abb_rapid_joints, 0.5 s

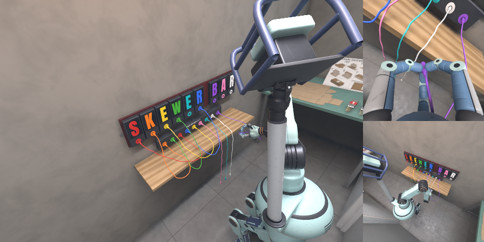R joints 56 37 137 -68 -69 96, 349 -230 822, 86 16 -48, 17 -99 -4, 6, tips 0 -10 131, 10 6 132, -10 5 133. Torso joints 196. Base. Camera -203 681 1661, 68 -47 -56, -62 -78 -10
MoveAbsJ [55.7,37.1,137.2,-67.6,-69.2,96.1], vmax, fine, tool0;
g_MoveTo 6.4;
Set_thumb [0.0,-10.2,131.1];
Set_index [10.3,5.6,132.2];
Set_middle [-10.3,5.4,132.6];
Set_torso [195.9];
Set_base [0.0,0.0,0.0];

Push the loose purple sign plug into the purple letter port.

MoveAbsJ [56.9,20.4,141.0,-67.9,-73.1,125.1], vmax, fine, tool0;
g_MoveTo 13.2;
Set_thumb [0.0,7.8,115.8];
Set_index [-15.8,-8.7,105.4];
Set_middle [16.6,-9.3,104.8];
Set_base [0.1,0.0,0.0];
